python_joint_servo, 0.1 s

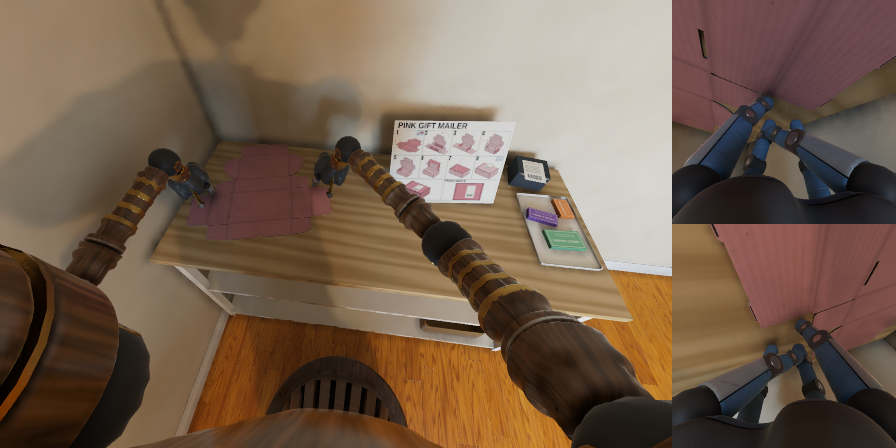R joints -1 51 -53 56 41 -62 -7, 861 175 824, 34 38 -86, 57 65 51, 0, tips 0 26 162, 31 6 189, -1 35 190, -33 6 190. L joints 78 52 -81 86 39 -71 2, 732 635 831, 41 17 -89, -91 10 -40, 0, tips 0 -26 162, 29 -6 188, -1 -35 190, -32 -4 190. Torso joints 374. Base. Head 8 55. Camera 109 14 1607, 57 8 -82, 14 -99 0
right.servo_j([-0.025, 0.886, -0.923, 0.984, 0.719, -1.076, -0.115])
right.gripper.move(0.000)
right.move_thumb(0.000, 0.026, 0.162)
right.move_index(0.031, 0.006, 0.189)
right.move_middle(-0.001, 0.035, 0.190)
right.move_ring(-0.033, 0.006, 0.190)
left.servo_j([1.357, 0.905, -1.419, 1.508, 0.675, -1.233, 0.037])
left.gripper.move(0.000)
left.move_thumb(0.000, -0.026, 0.162)
left.move_index(0.029, -0.006, 0.188)
left.move_middle(-0.001, -0.035, 0.190)
left.move_ring(-0.032, -0.004, 0.190)
torso.move(0.374)
base.move(0.000, 0.000, 0.000)
head.move(0.140, 0.958)

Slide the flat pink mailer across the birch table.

right.servo_j([-0.008, 0.871, -0.928, 1.020, 0.711, -1.098, -0.105])
right.move_thumb(0.000, 0.027, 0.161)
right.move_index(0.032, 0.004, 0.190)
right.move_middle(-0.001, 0.033, 0.190)
right.move_ring(-0.033, -0.001, 0.190)
left.servo_j([1.370, 0.895, -1.429, 1.539, 0.661, -1.253, 0.050])
left.move_thumb(0.000, -0.027, 0.161)
left.move_index(0.035, -0.001, 0.190)
left.move_middle(-0.001, -0.032, 0.190)
left.move_ring(-0.031, -0.004, 0.189)
head.move(0.143, 0.959)
